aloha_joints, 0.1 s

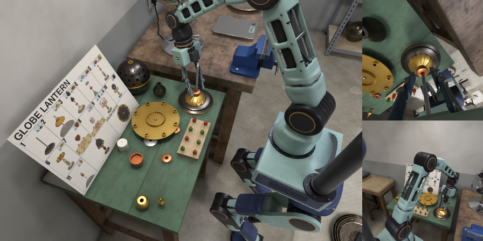R joints 12 31 -2 98 3 71 4, 431 -86 82, -34 12 -93, -34 -94 0, 48. Torso joints 255. Camera 136 575 799, 29 -54 -79, -88 -48 0
[0.214, 0.550, -0.031, 1.709, 0.055, 1.247, 0.074, 0.35, 0.255]

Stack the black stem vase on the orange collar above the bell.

[0.213, 0.584, -0.032, 1.621, 0.055, 1.288, 0.078, 0.35, 0.255]
